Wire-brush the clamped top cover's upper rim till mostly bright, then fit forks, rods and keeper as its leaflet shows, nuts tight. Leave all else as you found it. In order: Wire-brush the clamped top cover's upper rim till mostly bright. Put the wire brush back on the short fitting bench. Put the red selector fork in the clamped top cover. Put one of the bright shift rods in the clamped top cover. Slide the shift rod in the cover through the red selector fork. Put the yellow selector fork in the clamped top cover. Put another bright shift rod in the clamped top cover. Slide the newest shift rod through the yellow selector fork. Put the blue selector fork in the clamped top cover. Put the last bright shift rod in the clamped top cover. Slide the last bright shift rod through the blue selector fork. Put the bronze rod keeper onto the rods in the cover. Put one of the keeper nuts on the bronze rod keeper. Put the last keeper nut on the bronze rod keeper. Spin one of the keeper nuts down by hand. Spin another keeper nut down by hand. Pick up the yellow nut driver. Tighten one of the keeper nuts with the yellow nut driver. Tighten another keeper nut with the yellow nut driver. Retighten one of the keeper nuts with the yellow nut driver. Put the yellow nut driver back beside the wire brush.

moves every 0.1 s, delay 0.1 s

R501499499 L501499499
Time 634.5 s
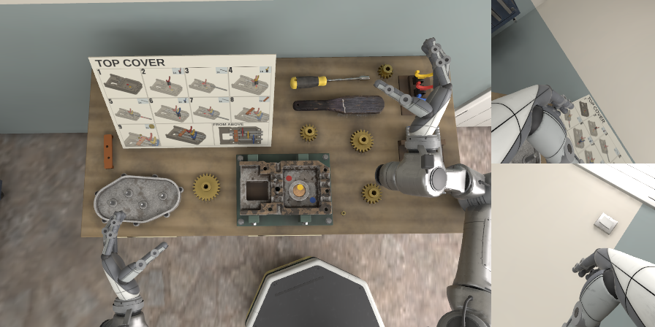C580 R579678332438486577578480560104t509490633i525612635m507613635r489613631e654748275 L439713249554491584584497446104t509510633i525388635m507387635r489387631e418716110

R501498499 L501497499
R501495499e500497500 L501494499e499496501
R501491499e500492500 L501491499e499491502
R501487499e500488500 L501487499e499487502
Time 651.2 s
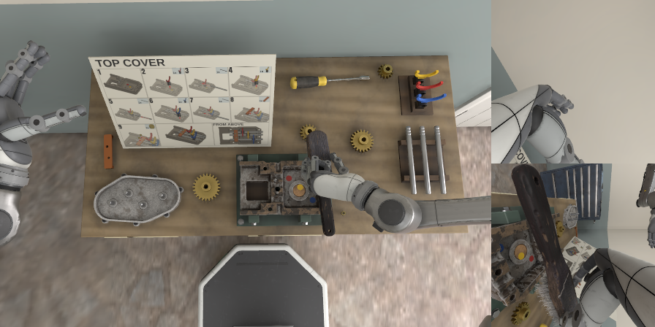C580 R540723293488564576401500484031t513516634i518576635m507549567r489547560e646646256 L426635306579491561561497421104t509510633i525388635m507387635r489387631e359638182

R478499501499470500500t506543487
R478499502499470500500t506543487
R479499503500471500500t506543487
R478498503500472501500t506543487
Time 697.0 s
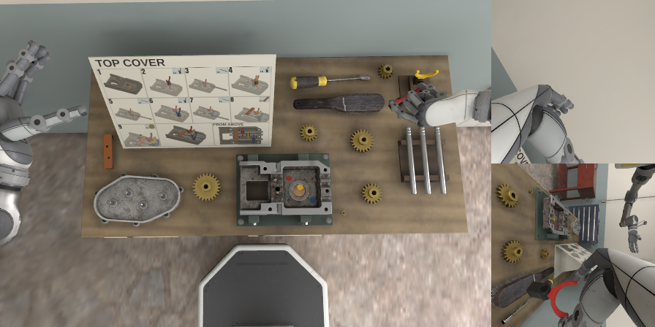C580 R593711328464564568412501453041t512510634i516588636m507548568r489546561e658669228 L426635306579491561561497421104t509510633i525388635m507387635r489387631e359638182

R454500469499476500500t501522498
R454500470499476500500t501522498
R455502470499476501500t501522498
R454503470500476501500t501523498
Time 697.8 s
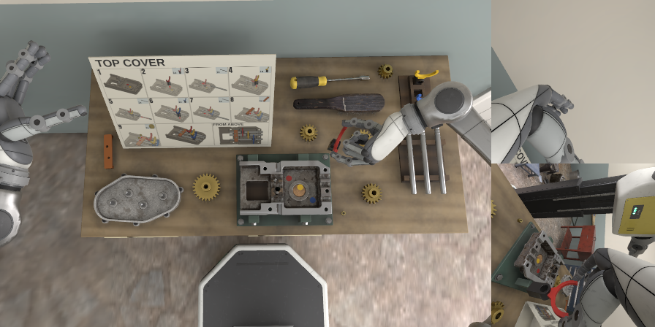C580 R552714301429564528464501407041t512510634i517588636m507548568r489546561e647676244 L426635306579491561561497421104t509510633i525388635m507387635r489387631e359638182

R456508472500477500500t501522497
R457510473500478500500t501522497
R465515477500482500500t501522498
R479519486500489500500t501522498
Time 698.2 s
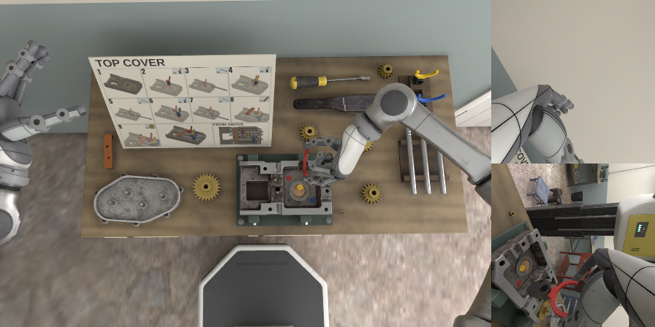C580 R533718289424564504495500400041t512510634i516588636m507548568r489546561e634681255 L426635306579491561561497421104t509510633i525388635m507387635r489387631e359638182

R492517493t501522498
R500509497500499500500t501523498
Rt501523498
Rt501523497
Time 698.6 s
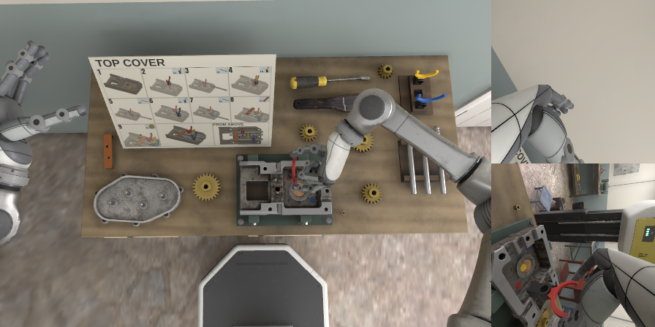C580 R529724286424564499502500400041t512510634i517588636m507548568r489546561e628685258 L426635306579491561561497421104t509510633i525388635m507387635r489387631e359638182

Rt501523497
R499503498500500499500t501522497
R498510497500500498500t501522497
R499516497500500498500t501522498
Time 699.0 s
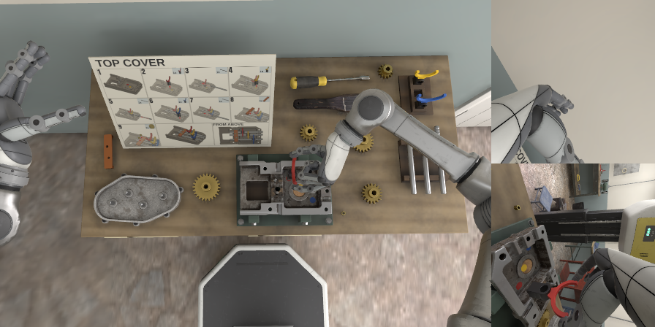C580 R529725286424565499502500400041t512510634i517588636m507548568r489546561e628685258 L426635306579491561561497421104t509510633i525388635m507387635r489387631e359638182

R500518498t501522498
R501515499t501522498
R501509499t501523498
R502505499t501523498
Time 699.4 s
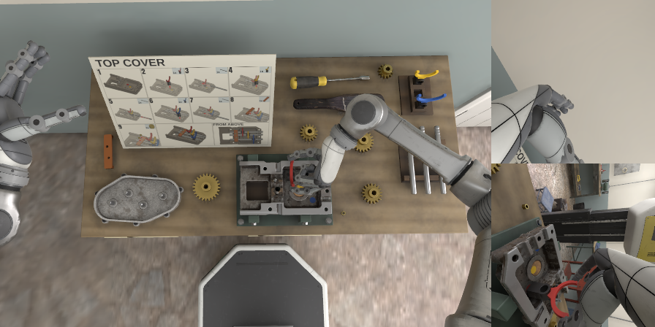C580 R528732286425566499502500400041t512510634i517588636m507548568r489546561e626687258 L426635306579491561561497421104t509510633i525388635m507387635r489387631e359638182

Rt501523498
Rt501523497
R501499499t501523497
Rt501523497
Rt501511499i501489499
Rt500499500i500499500
Ri500501500
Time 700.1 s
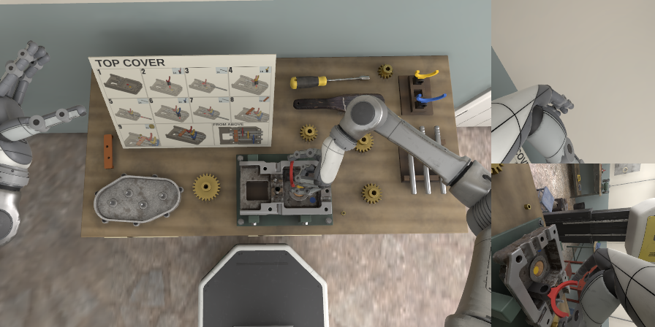C580 R528733286425566499502500400043t512509634i517588636m507548568r489546561e626688258 L426635306579491561561497421104t509510633i525388635m507387635r489387631e359638182

hold
Rt500500501i500501500
Rt500499500i500501500
Rt499496500i500505500m500500501
Rt499494500i500508500m500499506r500498505
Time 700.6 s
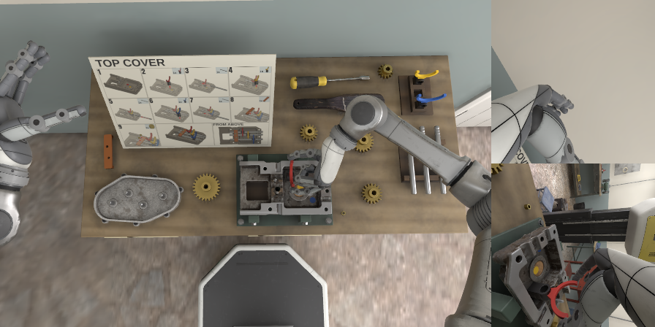C580 R528733286425566499501500400045t511507634i516590636m507548568r489546561e626688258 L426635306579491561561497421104t509510633i525388635m507387635r489387631e359638182

Rt499496500r500497507
Ri500503500m500500507r500498507
R501496499t500501500m500500506r500500506
R502490499t500502500m500500505r500500504
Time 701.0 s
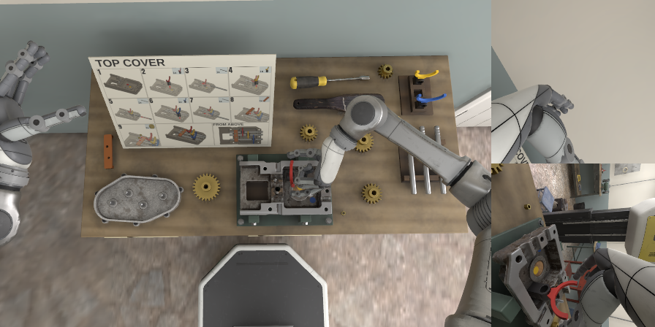C580 R528733286425566499502500400054t511503634i516598636m507547575r489543568e626688258 L426635306579491561561497421104t509510633i525388635m507387635r489387631e359638182

R503486499m500500503
R504486499m500500502
R503489499
hold
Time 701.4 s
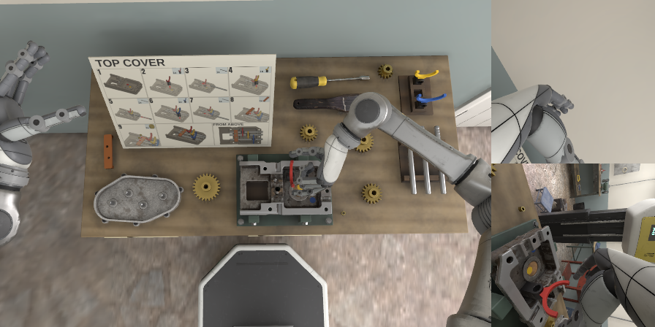C580 R529729286425566499501500400052t511504634i516598636m507547580r489543571e627686258 L426635306579491561561497421104t509510633i525388635m507387635r489387631e359638182

hold
hold
R512501501497506497500t500501500i500497500
R525503503493512493500t501504500i500494500
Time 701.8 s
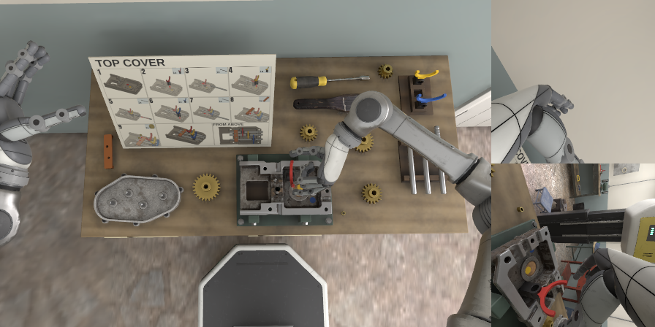C580 R529727286425567499501500400052t511504634i516598636m507547580r489543571e628685258 L426635306579491561561497421104t509510633i525388635m507387635r489387631e359638182

R537504506490518490500t501508500i500491500
R542504507488521488500t502509500i500490500
R544505508487522487500t502509500i500489500
R544505509487522487500t502509500i500489500
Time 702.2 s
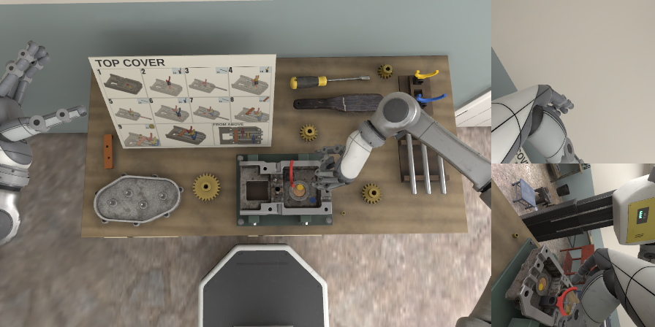C580 R545730289438578506473487405038t512513634i516587636m507547580r489543571e636682252 L426635306579491561561497421104t509510633i525388635m507387635r489387631e359638182

R543506509488522487500t502509500i500489500
R544506509488522487500t501507500i500489500
R544506509487522487500t501507500i500494500
R544506509487522487500t502509500i500496500
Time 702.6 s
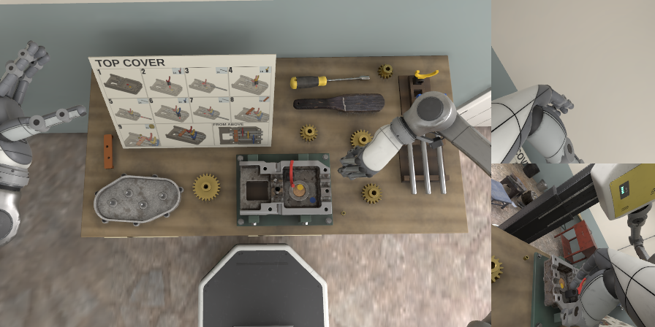C580 R562733293454588508445479419023t514522634i516574636m507547580r489543571e645676246 L426635306579491561561497421104t509510633i525388635m507387635r489387631e359638182

R543506510488522487500t500502499i500495499
R543505510488522487500t500508498i501489497m500500498r500500498
R543506510488522486500t500501500i499500500m499500500r500500501
R544506510487522486500i500501500m500500501r500500501
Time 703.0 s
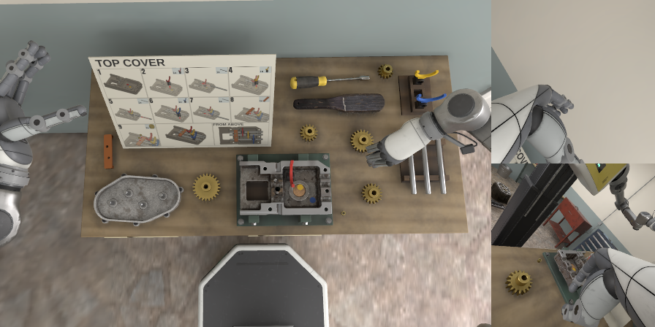C580 R583736297475597502417479449009t515530633i517564634m507547579r489543570e651670241 L426635306579491561561497421104t509510633i525388635m507387635r489387631e359638182

R543506510487522487500t500507499i501495499m500500499r500500499
R543507511488522487500t500501500i500503500m500500501r500501500
R542509510488521487500m500500501r500500501
R540511510489520487500m500500501r500500501
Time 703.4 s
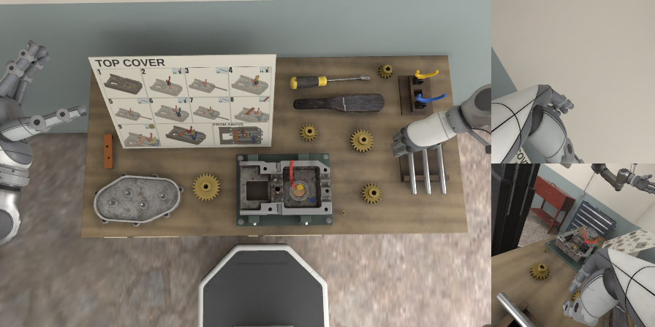C580 R599739301490599490403488477005t516534633i517564634m507547579r489544570e653665240 L426635306579491561561497421104t509510633i525388635m507387635r489387631e359638182

R527517506493514491500i499502501
R513520503497507495500
R504515500
hold
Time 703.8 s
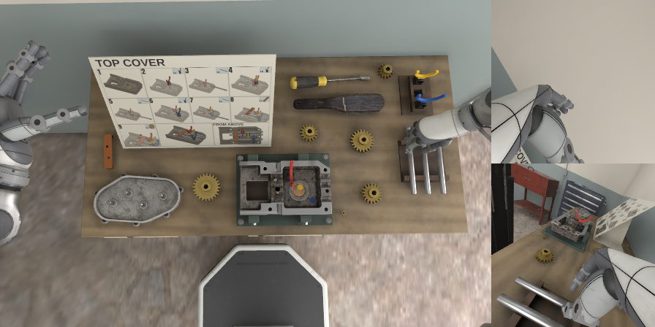C580 R612746304500598479400499499011t515531634i516570636m507547580r489544571e652666242 L426635306579491561561497421104t509510633i525388635m507387635r489387631e359638182

hold
hold
hold
hold
R499509499
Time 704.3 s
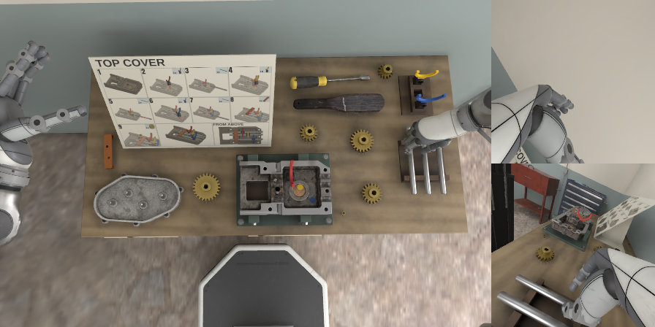C580 R612747304500598479400500499011t515531634i516570636m507547580r489544571e652666242 L426635306579491561561497421104t509510633i525388635m507387635r489387631e359638182

R499518499
R499520499
R499516499
R500510499
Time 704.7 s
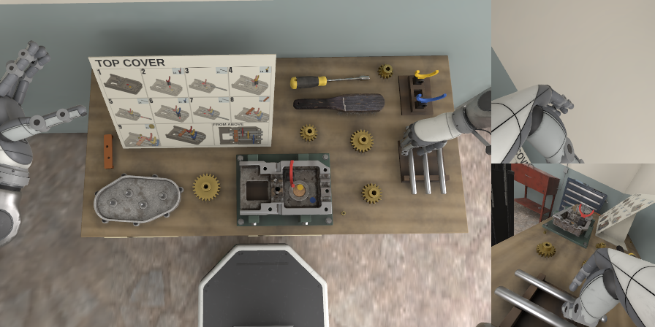C580 R612753304500598479400500499011t515531634i516570636m507547580r489544571e650670243 L426635306579491561561497421104t509510633i525388635m507387635r489387631e359638182

hold
hold
hold
Rt500503501i500495500
Rt501504501i501494500
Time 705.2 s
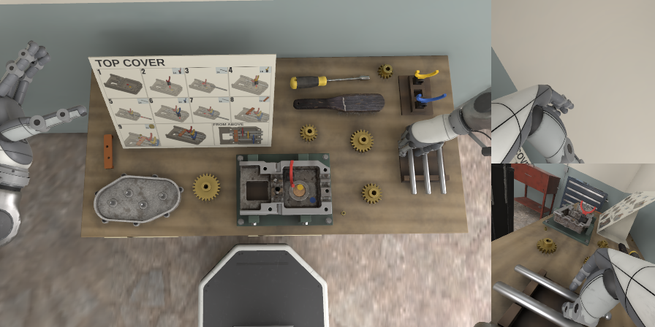C580 R612755304500598479400500499011t515531634i516570636m507547580r489544571e649671243 L426635306579491561561497421104t509510633i525388635m507387635r489387631e359638182

Rt501505500i501494500
Rt501506500i501494500
Rt501506500i501494500
Rt500502500i500499499
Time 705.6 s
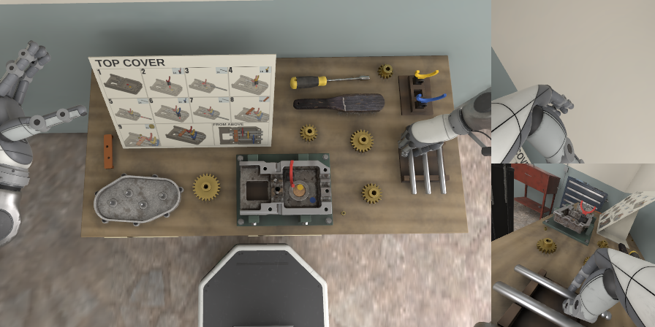C580 R611755304500598479400500499003t516536635i517564636m507547580r489544571e649671243 L426635306579491561561497421104t509510633i525388635m507387635r489387631e359638182

Rt501510496i502488495m500500499r500500499
Rt502520492i504478491m500500496r500500497
Rt503528488i505471487r500500497
Rt503527489m500500497r500500497
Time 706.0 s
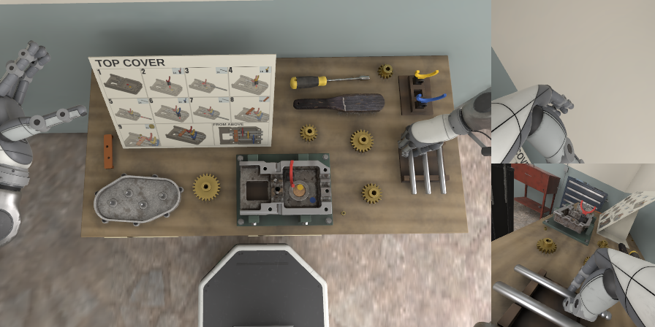C580 R612756304500598479400500499001t517538634i519563636m507547579r489544570e649671243 L426635306579491561561497421104t509510633i525388635m507387635r489387631e359638182

Rt503526489i503471486m500500497r500500497
Rt503526489m500500497r500500497
Rt503526489m500500497r500500497
Rt503526489m500500497r500501497
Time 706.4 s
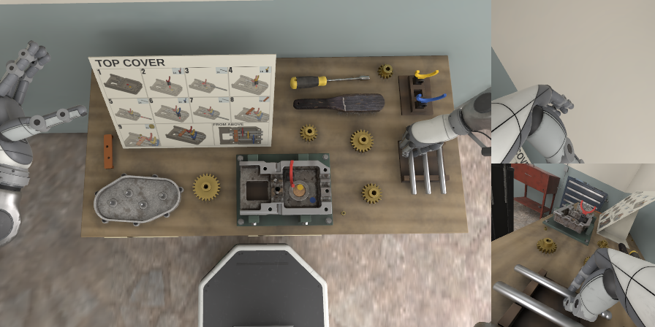C580 R612756304500598479400500499000t517539634i517562636m507547575r489544566e649671243 L426635306579491561561497421104t509510633i525388635m507387635r489387631e359638182

Rt503526489m500500497r500501497
R500492499t503526489m500500497r500501497
R500481499t503526489m500500497r500501498
R497474497501504501500t503526489m500500497r500501498
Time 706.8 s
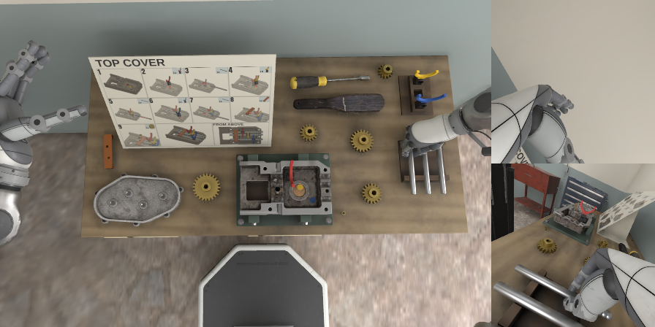C580 R612755304500598479400500498000t517539634i517562636m507548571r489545562e649671243 L426635306579491561561497421104t509510633i525388635m507387635r489387631e359638182

R492473494503510504500t503526489m500501498r500501499
R487478491505516508500t503526489r500501499
R484486489507520510500t503526489m500501499
R482493488508522511500t503526489
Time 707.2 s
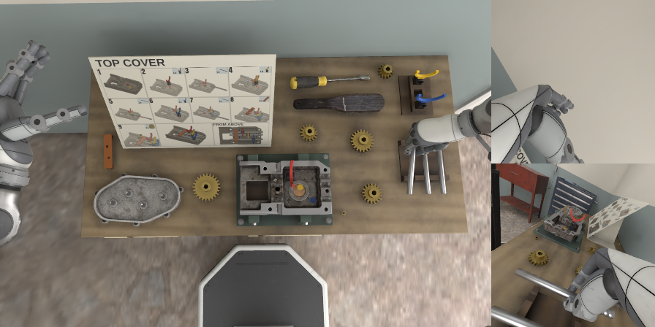C580 R608745303493598484401495511000t517539634i517562636m507548568r489546560e656665235 L426635306579491561561497421104t509510633i525388635m507387635r489387631e359638182

R480495487509523512500t502526489
R480495487509524512500t502526489
R480495487509524512500t502526489
R480495487508524512500t502526489
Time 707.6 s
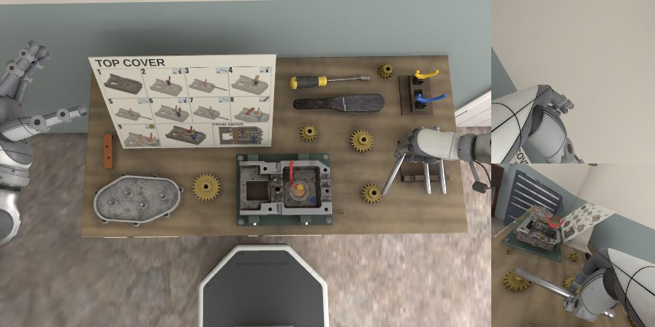C580 R599743299476597501411477540000t517539634i517562635m507549568r489546560e663666218 L426635306579491561561497421104t509510633i525388635m507387635r489387631e359638182

R479495487508523512500t502526489
R479496487509523512500t502526489
R479496486509524511500t502526489
R478496486509524511500t502526489
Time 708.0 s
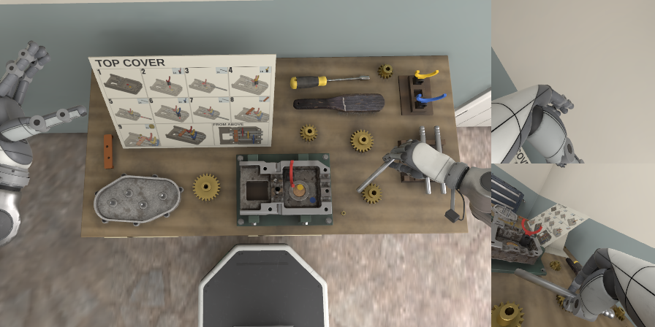C580 R592741295465592518430461560000t517539634i517562635m507549568r489546560e664675199 L426635306579491561561497421104t509510633i525388635m507387635r489387631e359638182

R478496487509524511500t502526489
R478496487509524511500t502526489
R478496487509524511500t502526489
R478497487509524511500t502526489
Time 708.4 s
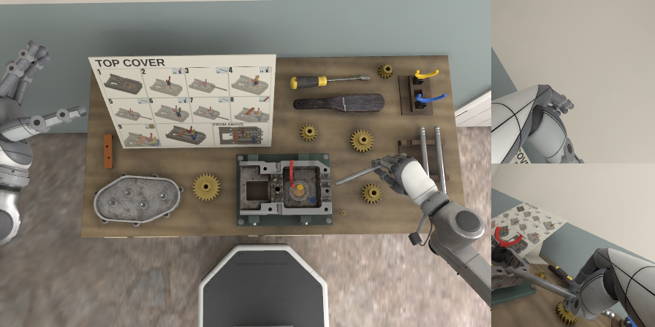C580 R581739291462581544464443574000t517539634i517562635m507549568r489546560e652697177 L426635306579491561561497421104t509510633i525388635m507387635r489387631e359638182

R478498487509524511500t502526489
R481503489508520509500t502526489
R487512493505514506500t502526489
R493514496503507504500t502526489
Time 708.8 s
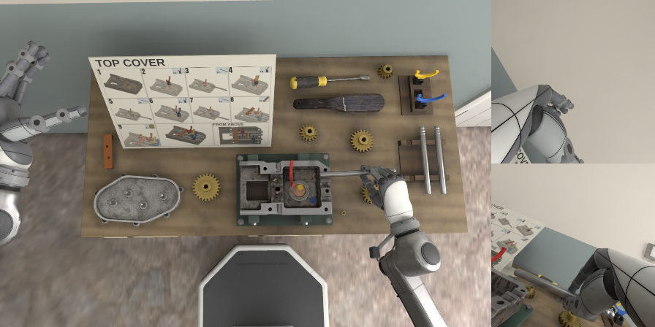C580 R574737287467571563495432573001t517538634i517562635m507549568r489546560e616722154 L426635306579491561561497421104t509510633i525388635m507387635r489387631e359638182

R498508498501503502500t502527489
R501502499t502527489
Rt502527489
Rt502527489
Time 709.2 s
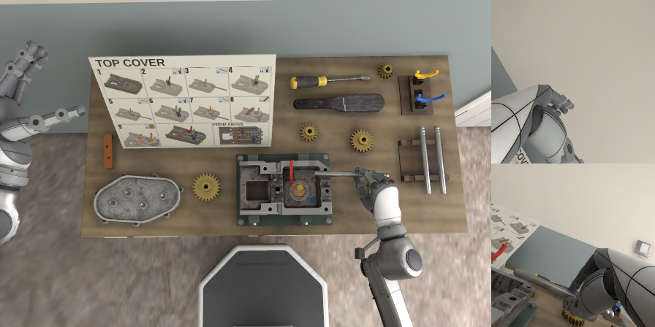C580 R571741286471567568504430571001t517538634i517561635m507549568r489546560e600726150 L425635306579491561561497421104t509510633i525388635m507387635r489387631e359638183

R498501498t502527489
R493505499501499500500t502527489
R490507499501498500500t502527489
R489508499500497499500t502527489e488501502
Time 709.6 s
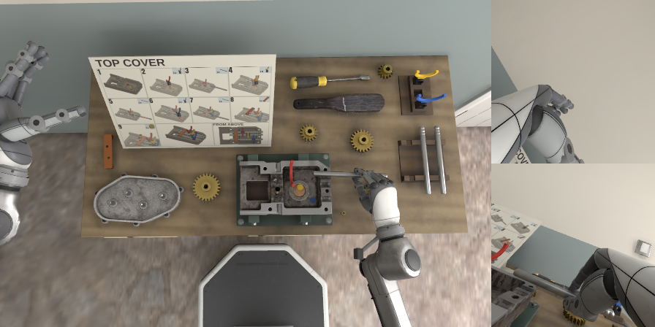C580 R570743286470567568504430571001t517538634i517561635m507549568r489546560e598727150 L426635306579491561561497421104t509510633i525388635m507387635r489387631e359638182

R488508499500497499500t502527489e489501502
R486506499t502527489e489502501
R486502498t502527489e491503501
R487500498t502527489e492502500
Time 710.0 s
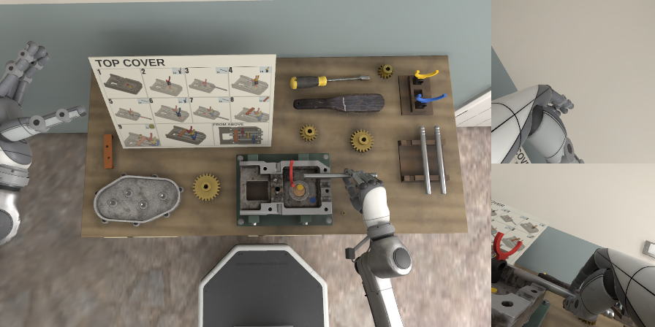C580 R565746286469567567501429571001t517538634i517561635m507549568r489546560e593728151 L426635306579491561561497421104t509510633i525388635m507387635r489387631e359638182

R490500499t502527489e494501501
Rt502527489
Rt502527488
Rt502527488i505473487
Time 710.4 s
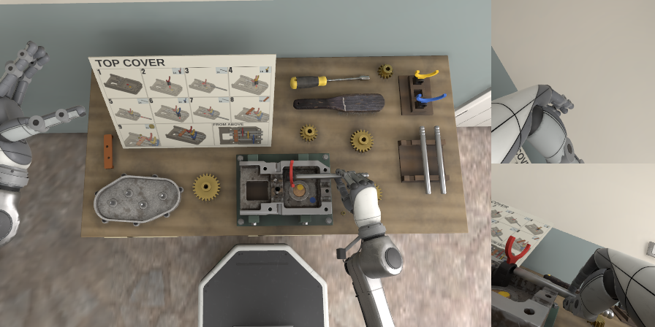C580 R560746286469567567501429571001t517538634i517561635m507549568r489546560e590728151 L426635306579491561561497421104t509510633i525388635m507387635r489387631e359637182

Rt502527489
Rt502527489
Rt502526489
R500499498500501498500t502526489
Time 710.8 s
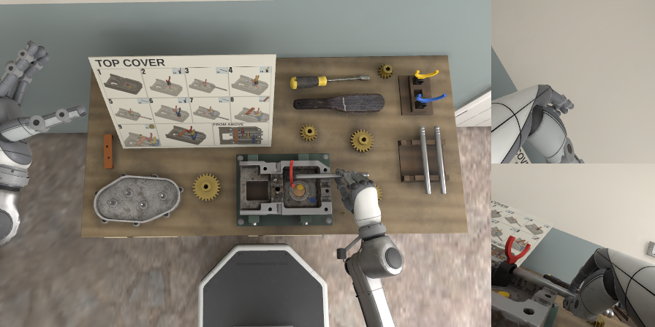C580 R560746286469567567501429571001t517539634i518562636m507549568r489546560e590728151 L426635306579491561561497421104t509510633i525388635m507387635r489387631e359638182

R499498498500501497500t502526489
R500498498500501497500t502526489
Rt502526489
Rt502526489
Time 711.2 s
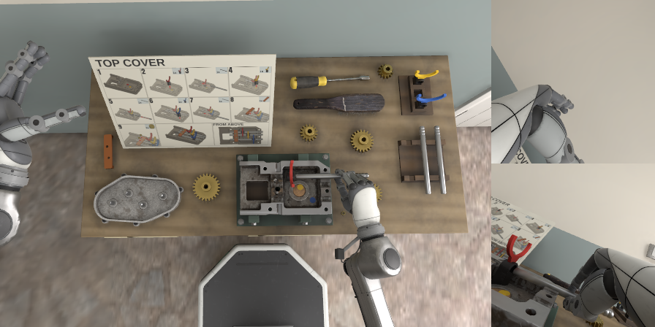C580 R559746286472568568499429571001t517539634i518562636m507549568r489546560e590728150 L426635306579491561561497421104t509510633i525388635m507387635r489387631e359638182

Rt502526489
R500500499t502526489
R499500499501500501500t502526489
R497500498501500502500t502526489
R495500498t502526489
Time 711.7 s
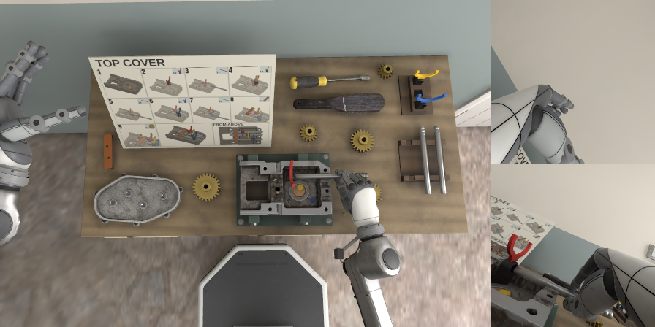C580 R559746286472568568499429571001t517539634i518562636m507549568r489546560e588728150 L426635306579491561561497421104t509510633i525388635m507387635r489387631e359638182

R494500499t502526489
R496499499t502526489
Rt502526489
Rt502526489
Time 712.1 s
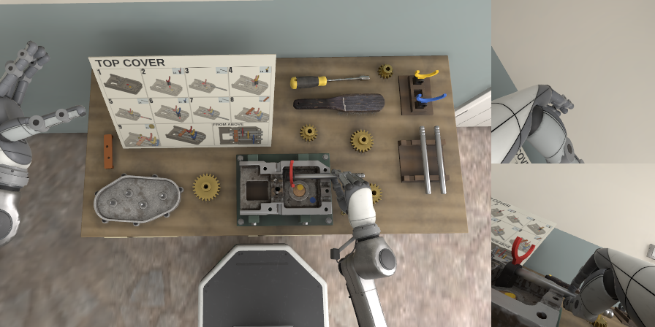C580 R557746286471567568500429570000t517539634i518562636m507549568r489546560e585729150 L426635306579491561561497421104t509510633i525388635m507387635r489387631e359638182

Rt502526489
Rt501520493i503478491
R501500498t501507498i501492498
Rt500499500i500501500
R501500499
Rt500499500i500500499
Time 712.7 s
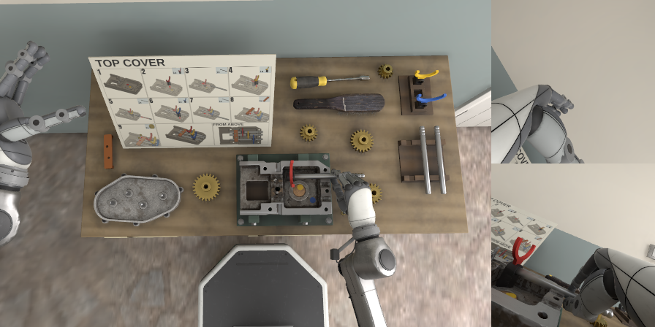C580 R557746286471567568500429570002t516538634i518564636m507549568r489546560e585729150 L426635306579491561561497421104t509510633i525388635m507387635r489387631e359638182

Rt500499500
Rt500497500i500502500
Rt499494500i499506500m500499503r500499503
Ri498507499m500499505r500499506
